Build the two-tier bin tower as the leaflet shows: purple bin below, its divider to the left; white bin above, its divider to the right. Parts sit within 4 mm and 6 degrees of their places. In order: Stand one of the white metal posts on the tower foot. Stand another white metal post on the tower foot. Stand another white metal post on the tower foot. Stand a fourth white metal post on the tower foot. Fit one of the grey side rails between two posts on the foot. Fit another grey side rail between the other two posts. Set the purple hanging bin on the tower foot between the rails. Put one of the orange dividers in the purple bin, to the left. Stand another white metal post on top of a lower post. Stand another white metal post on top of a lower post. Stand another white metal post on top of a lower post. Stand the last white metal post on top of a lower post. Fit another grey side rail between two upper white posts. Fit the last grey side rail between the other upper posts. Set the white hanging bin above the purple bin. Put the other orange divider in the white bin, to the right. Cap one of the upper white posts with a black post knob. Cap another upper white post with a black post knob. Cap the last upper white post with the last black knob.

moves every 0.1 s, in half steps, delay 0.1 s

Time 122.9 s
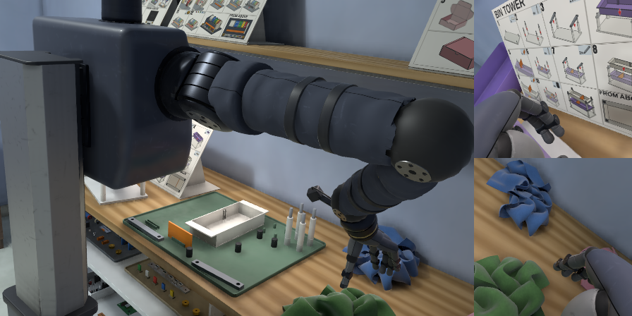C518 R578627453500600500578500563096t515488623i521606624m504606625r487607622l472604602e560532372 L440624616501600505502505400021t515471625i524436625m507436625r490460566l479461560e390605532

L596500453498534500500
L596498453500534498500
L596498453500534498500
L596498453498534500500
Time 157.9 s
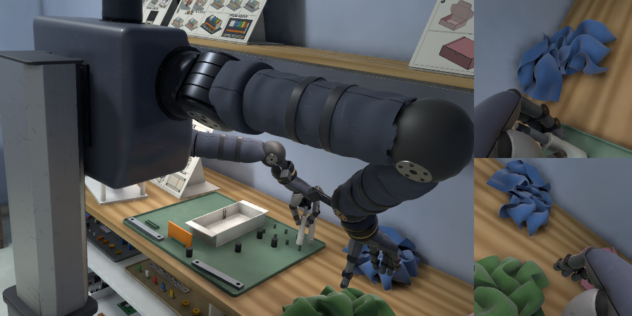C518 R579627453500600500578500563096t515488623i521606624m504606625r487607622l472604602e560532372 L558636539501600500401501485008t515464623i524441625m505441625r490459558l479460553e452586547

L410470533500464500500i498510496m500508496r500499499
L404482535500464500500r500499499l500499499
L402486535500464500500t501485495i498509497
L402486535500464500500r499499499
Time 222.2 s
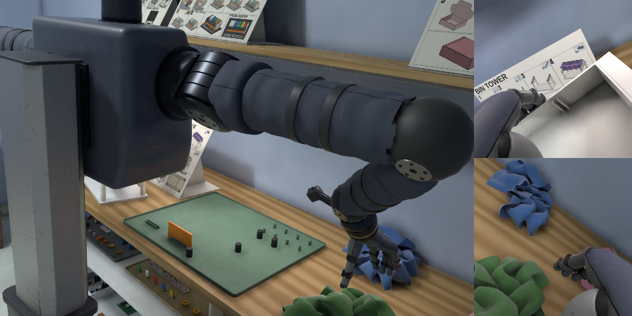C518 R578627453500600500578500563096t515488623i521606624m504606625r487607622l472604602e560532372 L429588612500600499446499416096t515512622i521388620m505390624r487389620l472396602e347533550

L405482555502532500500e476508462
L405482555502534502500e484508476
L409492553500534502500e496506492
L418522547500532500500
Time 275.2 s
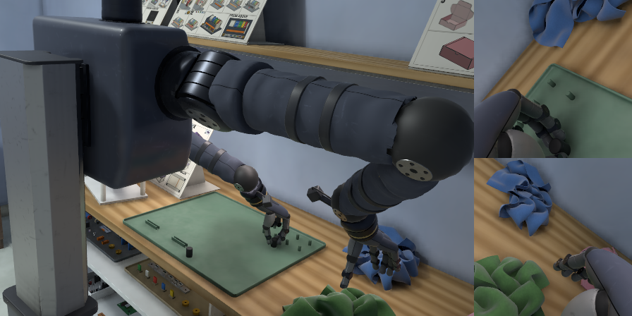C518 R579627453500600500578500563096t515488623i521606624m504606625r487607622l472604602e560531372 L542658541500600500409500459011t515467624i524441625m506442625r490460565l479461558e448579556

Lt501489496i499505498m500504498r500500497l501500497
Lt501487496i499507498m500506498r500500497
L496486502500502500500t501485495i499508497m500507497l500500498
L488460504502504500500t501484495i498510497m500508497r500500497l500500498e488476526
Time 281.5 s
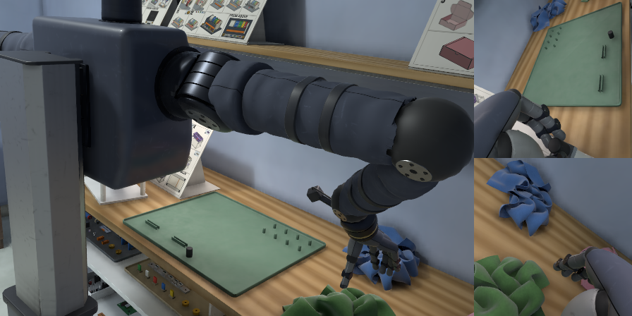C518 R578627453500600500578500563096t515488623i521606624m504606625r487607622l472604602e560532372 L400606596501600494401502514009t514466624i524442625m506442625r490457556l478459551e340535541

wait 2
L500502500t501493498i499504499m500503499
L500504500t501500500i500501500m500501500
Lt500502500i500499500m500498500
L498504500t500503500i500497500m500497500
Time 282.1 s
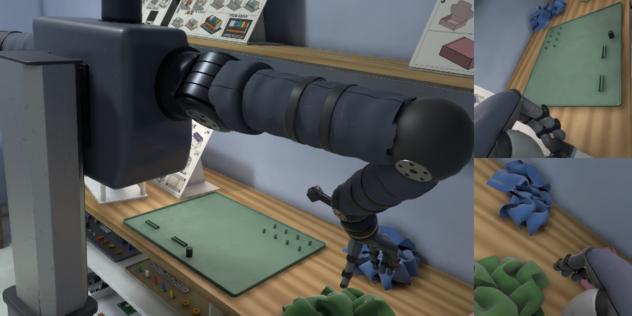C518 R578627453500600500578500563096t515488623i521606624m504606625r487607622l472604602e560532372 L400606596501600494401502514011t514467624i524441625m506442625r490457556l478459551e340535541

Lt500503500i500496500m500495500
Lt500507500i500491500m500491500r500501502l500501501
Lr500504504l501502505
Lr500501505l500501504
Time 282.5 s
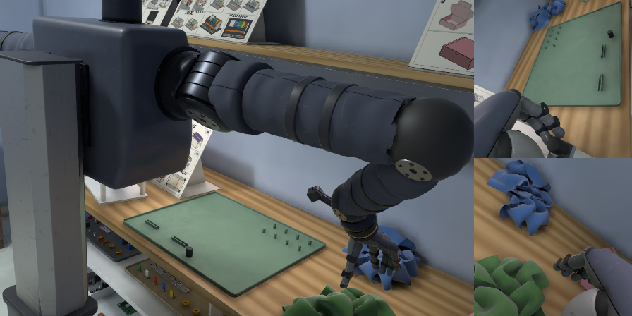C518 R578627453500600500578500563096t515488623i521606624m504606625r487607622l472604602e560532372 L400607596501600494401502514024t514473624i524434625m506434625r490457557l478459551e340535541

Lt501502500r500501503l500501503
Lr500499504l500501504
Ll501501504
L500498500r499499503l501500504
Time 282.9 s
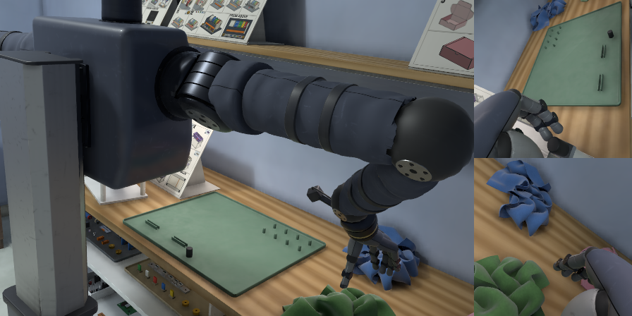C518 R578627453500600500578500563096t515488623i521606624m504606625r487607622l472604602e560532372 L400607596501600494401502514030t515476624i524431625m506431625r490459562l478461557e340535541

L500482500m501499500r500500502
L502456498500502500500
L516452484502510500500r500501501
L542476460502520500500r500501501
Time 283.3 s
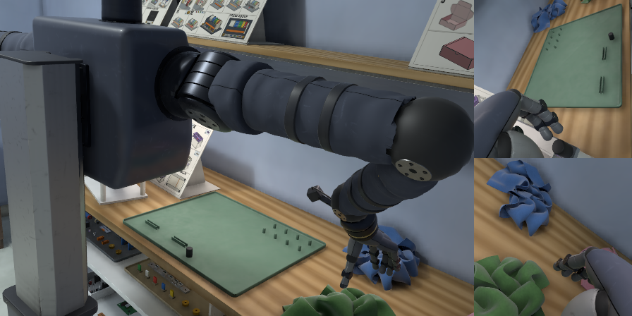C518 R578627453500600500578500563096t515488623i521606624m504606625r487607622l472604602e560532372 L401601596501600494401502515030t515476624i524431625m507431625r490459565l479461560e339535539

L563506441502528500500
L571528435504530500500
L571538433504530500500
L571542431502530500500
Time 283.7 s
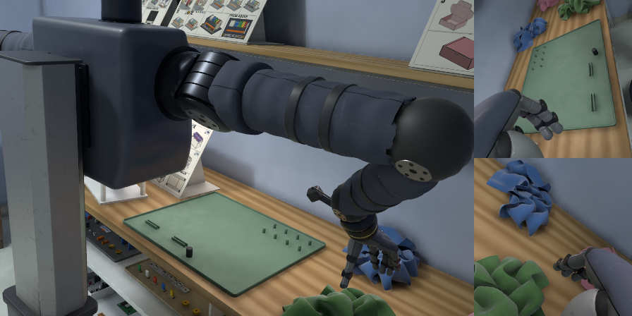C518 R579627453500600500578500563096t515488623i521606624m504606625r487607622l472604602e560532372 L414603583500600497406501535030t515476624i524431625m507430625r490460566l479461560e341534542

L571542431502530500500
L573542431504530498500
L573542431502528498500
L571540431502522498500
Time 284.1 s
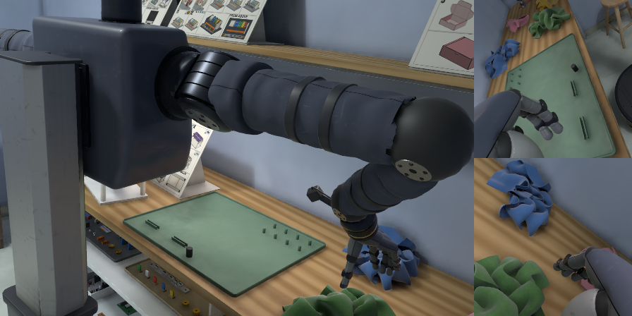C518 R578627453500600500578500563096t515488623i521606624m504606625r487607622l472604602e560532372 L430613568499600499417500555030t515476624i524431625m507430625r490460566l479461560e349534553

L571540433502516498500
L571540433e559510555
L571542431e565508555
L571540433
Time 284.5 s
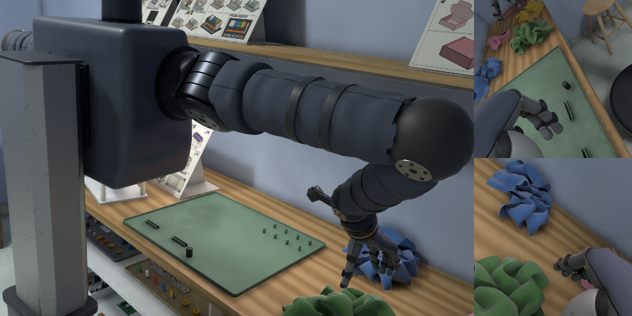C518 R578627453500600500578500563096t515488623i521606624m504606625r487607622l472604602e560532372 L445622554500600500423499563030t515476624i524431625m507430625r490460566l479461560e362536565

L571540433
L571542433
L571542433
L571540433
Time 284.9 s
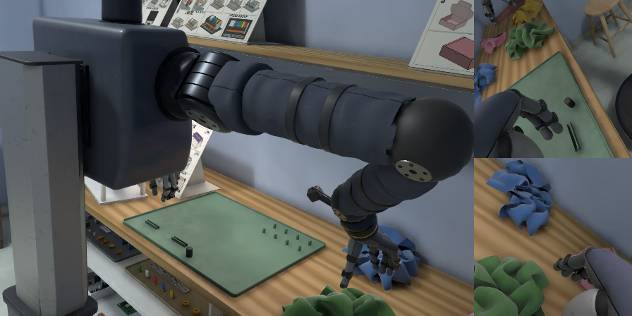C518 R578627453500600500578500563096t515488623i521606624m504606625r487607622l472604602e560532372 L461631539500600500423500563030t515476624i524431625m507430625r490460566l479461560e383542576

L573540431
L573542431
L563544441
L546548460
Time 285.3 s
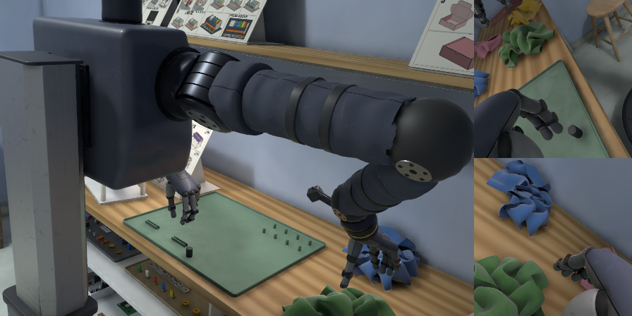C518 R579627453500600500578500563096t515488623i521606624m504606625r487607622l472604602e560532372 L477640524500600500423500564030t515476624i524431625m507430625r490460566l479461560e402556578

L526540478
L510520494
hold
hold
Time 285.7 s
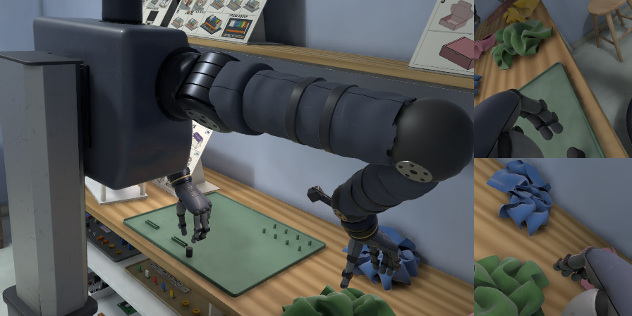C518 R579627453500600500578500563096t515488623i521606624m504606625r487607622l472604602e560532372 L482647519500600500423500563030t515476624i524431625m507430625r490460566l479461560e407561576

hold
hold
L498526500
L498552500
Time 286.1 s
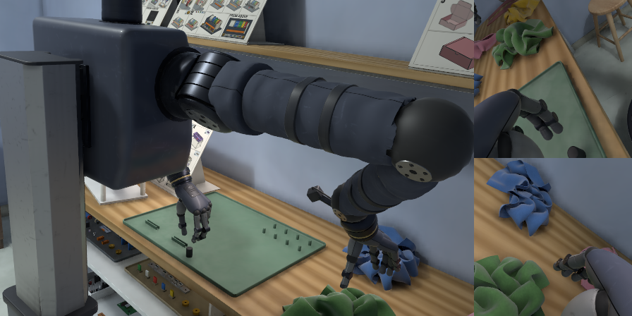C518 R579627453500600500578500563096t515488623i521606624m504606625r487607622l472604602e560532372 L482649520500600500422500563030t515476624i524431625m507430625r490460566l479461560e407562576

L498554498
L498540500
L498524500
hold
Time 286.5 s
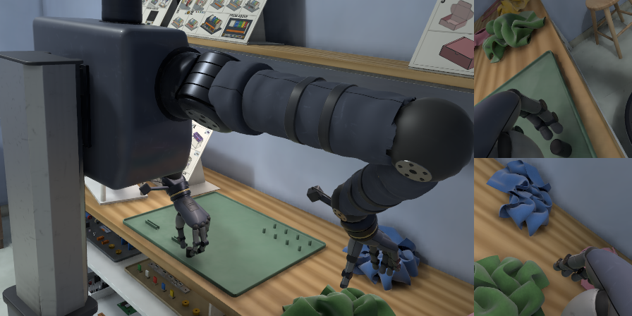C518 R579627453500600500578500563096t515488623i521606624m504606625r487607622l472604602e560532372 L481658520500600500422500563030t515476624i524431625m507430625r490460566l479461560e408567574

hold
hold
Lt500492500i500508500m500508500
Lt500488500i500512500m500511500
Lt500492500i500508500m500508500
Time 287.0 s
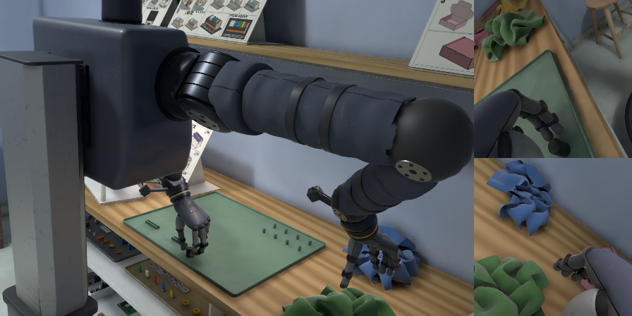C518 R579627453500600500578500563096t515488623i521606624m504606625r487607622l472604602e560532372 L481658520500600500422500563018t515470624i524437626m507437625r490460566l479461560e408567574

Lt500492498i499504499m499503499l500500499
Lt502484494i498507497m499506497r500500497l500500497
Lt502477491i498511496m499510495l501500497
Lt503477490i498512495m500511494r500500497
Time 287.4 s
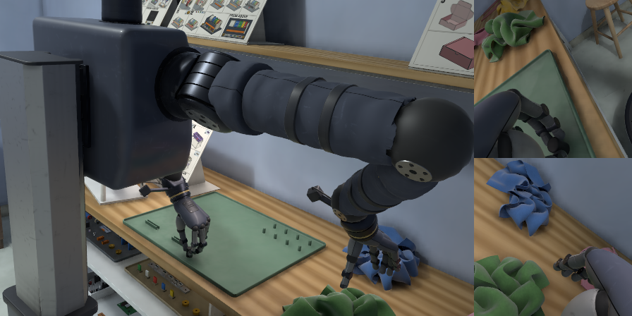C518 R578627453500600500578500563096t515488623i521606624m504606625r487607622l472604602e560532372 L481658520500600500422500563010t515464623i523440625m506439624r490460563l479461557e408567574

Lt502477490i498513494m500512494r500500497l501499497
Lt502478491i498513495
Lr500500497
L498486502500496500500i498512496m499511495r500500497l500500498
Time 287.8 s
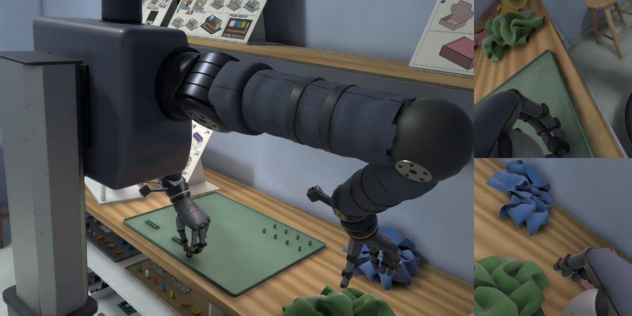C518 R579627453500600500578500563096t515488623i521606624m504606625r487607622l472604602e560532372 L481658520500600500422500563009t516464623i524441625m507440624r490460560l479460555e408567574

L496460508500488500500
L486444524498480498500t502480491i497510496r500499497l500500498
L470444550498472498500t501481492l500499498
L463450568500466500500t501482493m499510496e416458499
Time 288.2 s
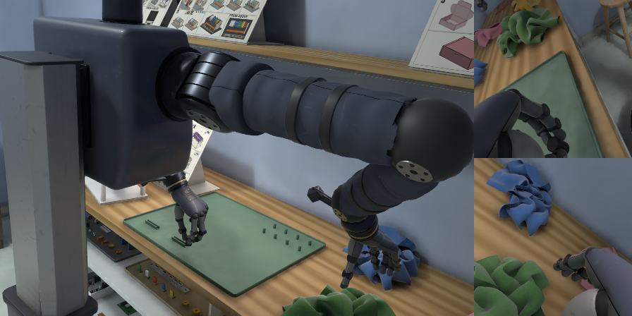C518 R579627453500600500578500563096t515488623i521606624m504606625r487607622l472604602e560532372 L478648525501600500414501551009t516464623i524441625m506440624r491459557l479460552e396563574

L459454572500464500500r499499499e418456493
L459456574500466498500m500510496l500499499
L459458574500466498500r499498499
L461458574500466500500
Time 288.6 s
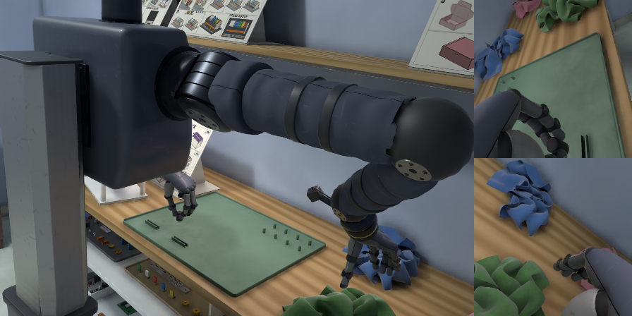C518 R579627453500600500578500563096t515488623i521606624m504606625r487607622l472604602e560532372 L469638542502600500404502527009t515464623i523441625m506440624r490458556l478458551e378553572

L459458574500466500500
L459456576500466498500
L459456574500466498500
L459458574500466500500
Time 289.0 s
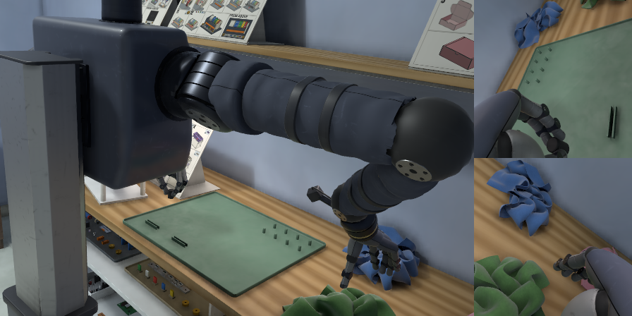C518 R578627453500600500578500563096t515488623i521606624m504606625r487607622l472604602e560532372 L460628558503600500400503501009t515464623i523441625m506440624r490457556l478458551e364544566

L459458574500466500500
L459458574500466500500
L459456576500464498500
L459456574500464498500
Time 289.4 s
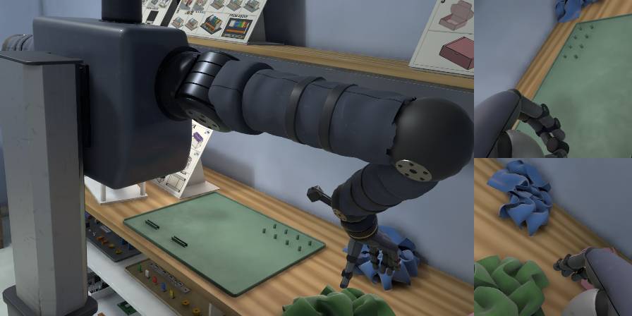C518 R578627453500600500578500563096t515488623i521606624m504606625r487607622l472604602e560532372 L451619574504600501403504475009t515464623i523441625m506440624r490457556l478458551e355537559

L459456574500466500500t500482493i499509497
L459456574502466500500
L459458574502466500500
L459458574500466500500
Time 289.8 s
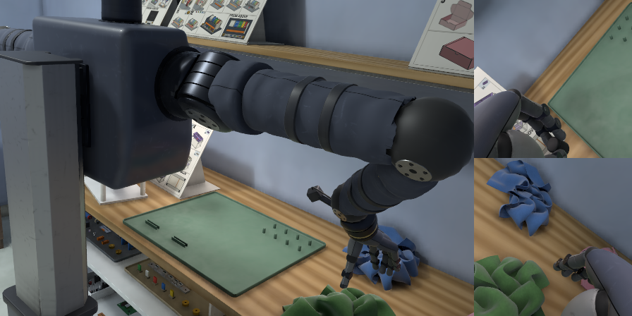C518 R578627453500600500578500563096t515488623i521606624m504606625r487607622l472604602e560532372 L442609591504600502413504451008t515464623i524442625m506440625r490457556l478458551e349533553

L461456574500466498500
L459456574502466498500
L459456574502466500500t501483494i498508497
L465468566502470500500
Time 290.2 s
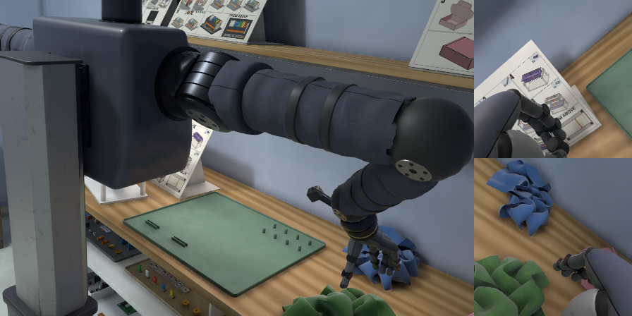C518 R578627453500600500578500563096t515488623i521606624m504606625r487607622l472604602e560532372 L433600607504600504428506430009t515464623i524442625m506440625r490457556l478458551e347531550

L474490548502476500500
L484504528500486500500
L494504512500494500500
hold
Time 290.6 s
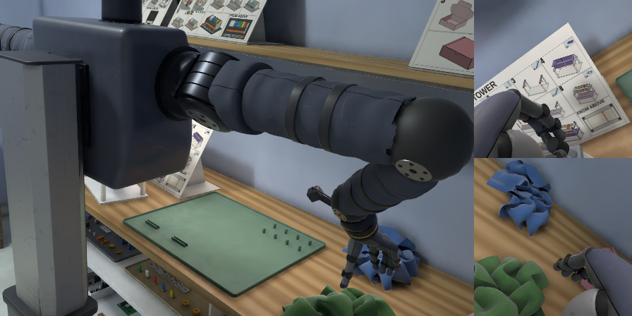C518 R578627453500600500578500563096t515488623i521606624m504606625r487607622l472604602e560532372 L429599614504600504437506422009t515464623i524442625m506440625r490457556l478458551e347531551

Lt501484494m500509496
hold
hold
L500504500496500500500
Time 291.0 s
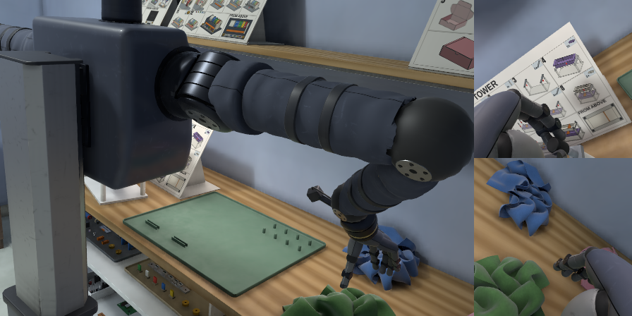C518 R578627453500600500578500563096t515488623i521606624m504606625r487607622l472604602e560532372 L430599614504600505437506422009t515464623i524442625m507440625r490457556l478458551e347531551

L502506500494500502500
L502508500494500502500
L502508500
L500510500498500500500
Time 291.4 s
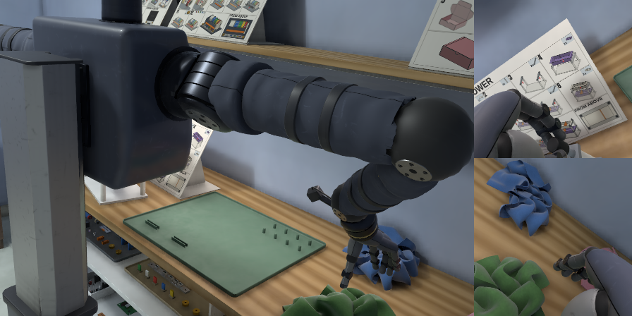C518 R578627453500600500578500563096t515488623i521606624m504606625r487607622l472604602e560532372 L430601614503600501438502422009t515464623i524442625m507440625r490457556l478458551e348532552

L500510500
L500510498
L500512498
L500512500
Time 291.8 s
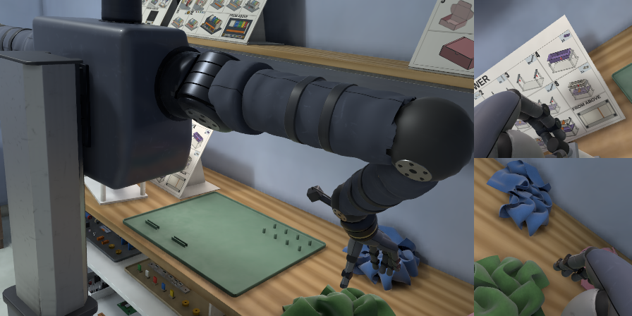C518 R578627453500600500578500563096t515488623i521606624m504606625r487607622l472604602e560532372 L430603614503600500437502422009t515464623i524442625m507440625r490457556l478458551e349532552

L500512500
L500512500
L500510500
L500510500
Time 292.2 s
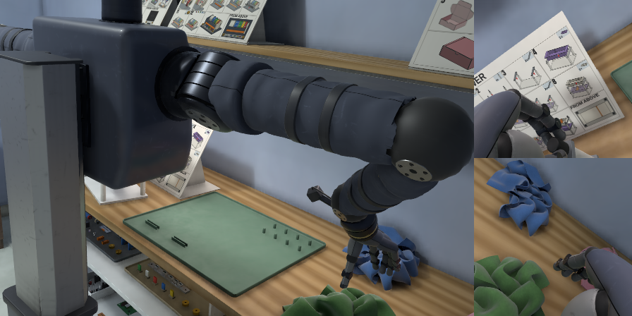C518 R578627453500600500578500563096t515488623i521606624m504606625r487607622l472604602e560532372 L430605614503600500437502422009t515464623i524442625m507440625r490457556l478458551e349533553

L500510500
L500508500
hold
hold
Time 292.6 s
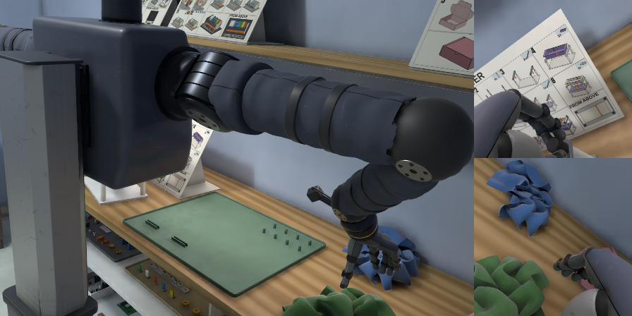C518 R578627453500600500578500563096t515488623i521606624m504606625r487607622l472604602e560532372 L430606614503600501437502422009t515464623i524442624m507439625r490457556l478458551e349533553

L500500502
Lt502483494m499510495
hold
hold
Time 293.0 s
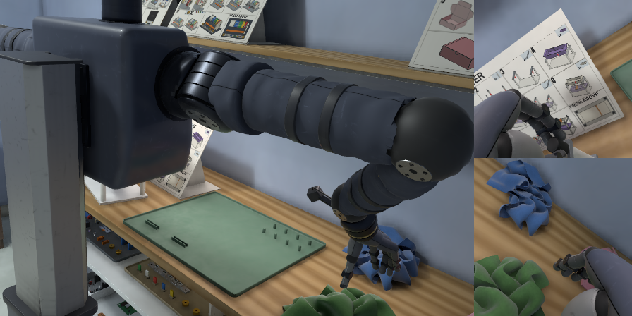C518 R578627453500600500578500563096t515488623i521606624m504606625r487607622l472604602e560532372 L430606614503600500437502422009t515464623i524442624m506440624r490457556l478458551e349533553

Lt501484494i498507497m500509496
L500502498t500492498i499503499m500504498
Lt500501500i500499500m500499500
Lt500502500i500499500m500498500
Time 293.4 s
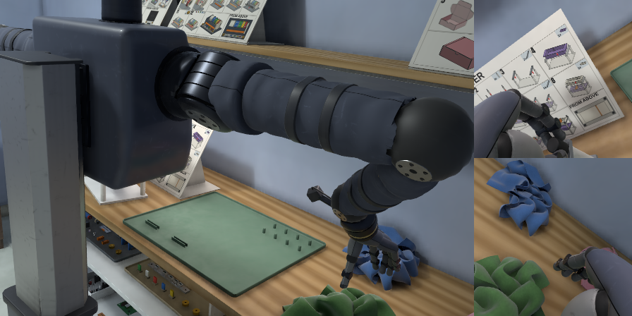C518 R578627453500600500578500563096t515488623i521606624m504606625r487607622l472604602e560532372 L430606614503600500437502422010t515465624i524441625m506439624r490457556l478458551e349533553

Lt500503500i500497500m500497500
Lt500503500i500496500m500496500
L500502500t500507500i500492500m500493500r500502502l500501502
Lt500507501m500494501r500501504l500501503
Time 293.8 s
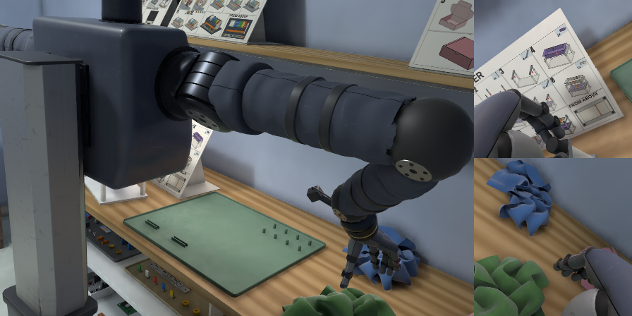C518 R578627453500600500578500563096t515488623i521606624m504606625r487607622l472604602e560532372 L430607614503600500437502422019t515469624i524436625m506434624r490457556l478458551e349533553

Li500495501m500497501r501503505l501502506
Lr500501506l500501504
Lt500502500
Li499500500r500500504l500500502
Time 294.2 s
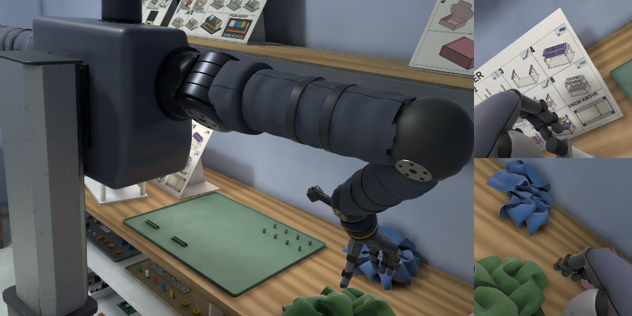C518 R578627453500600500578500563096t515488623i521606624m504606625r487607622l472604602e560532372 L430607614503600500437502422029t515475625i524431626m506431625r490460563l478460556e349533553

L500498500r500500502
L498480500r500500502
L498454500l501500501
L490430490r500500501
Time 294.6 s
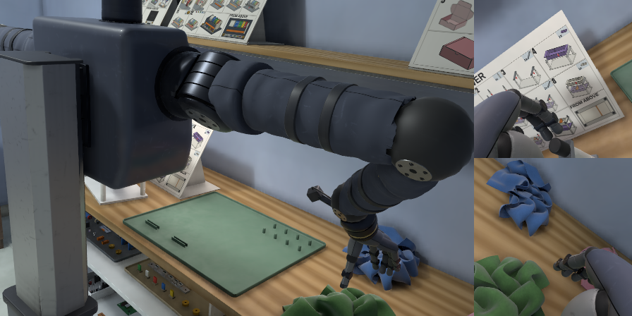C518 R578627453500600500578500563096t515488623i521606624m504606625r487607622l472604602e560532372 L430602614503600500438502422030t515476624i523431625m506431625r490460565l478460558e348532552

L478418474500500502500l500500501
L464416460500500504500
L454424452l500501501
L456438454498500502500
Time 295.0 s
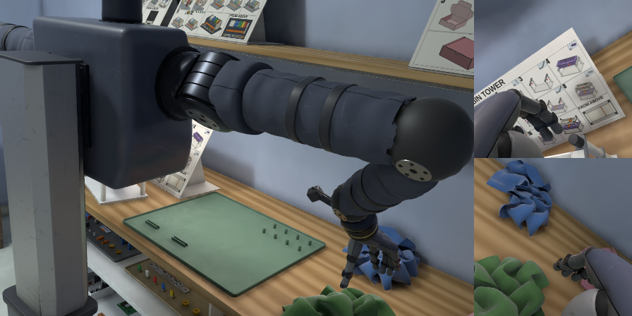C518 R578627453500600500578500563096t515488623i521606624m504606625r487607622l472604602e560532372 L423585606501600501438502422030t515476624i523431625m506431625r490460566l478460559e341527542

L466454464498500502500
L480474480
L494490494
hold
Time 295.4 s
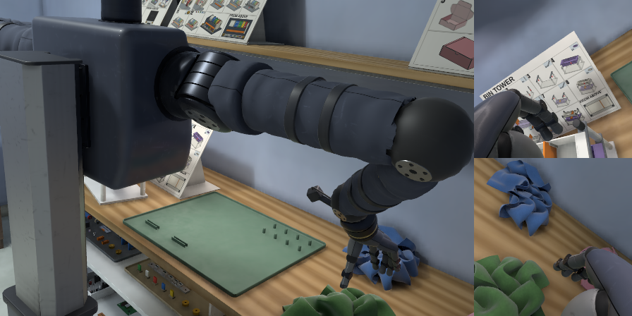C518 R578627453500600500578500563096t515488623i521606624m504606625r487607622l472604602e560532372 L417578601501600500438501422030t515476624i523431625m506431625r490460566l478461559e338525535

hold
L500500500500500502500
hold
hold
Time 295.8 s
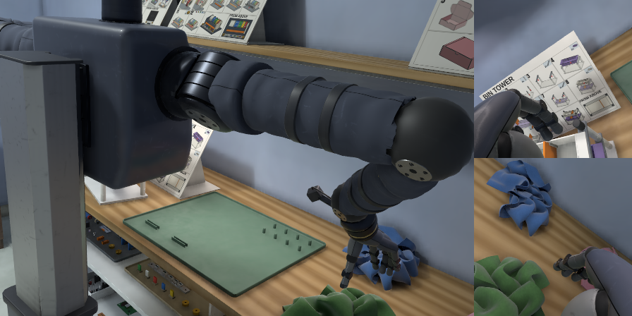C518 R578627453500600500578500563096t515488623i521606624m504606625r487607622l472604602e560532372 L418578601500600500438500422030t515476624i523431625m506431625r490460566l478461559e338525535

hold
hold
hold
hold
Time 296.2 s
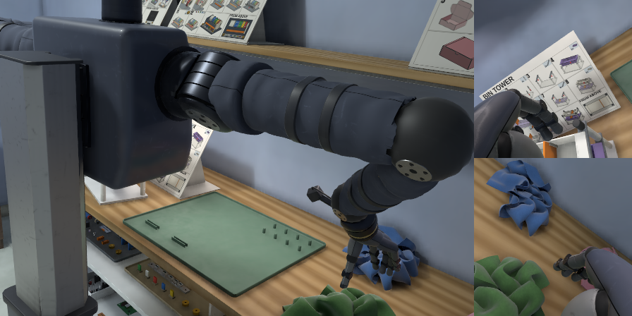C518 R578627453500600500578500563096t515488623i521606624m504606625r487607622l472604602e560532372 L418578601500600500438500422030t515476624i523431625m506431625r490460566l478461559e338525535

hold
hold
hold
hold
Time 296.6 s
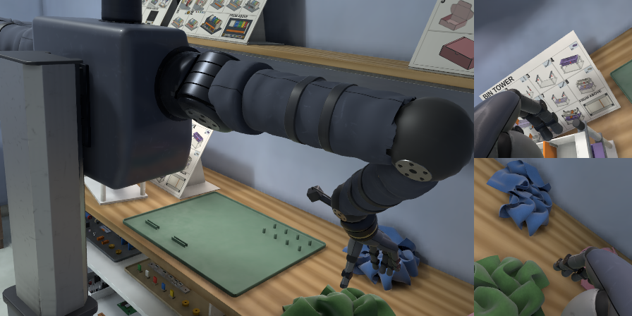C518 R578627453500600500578500563096t515488623i521606624m504606625r487607622l472604602e560532372 L418578601500600500438500422030t515476624i523431625m506431625r490460566l478461559e338525535

done
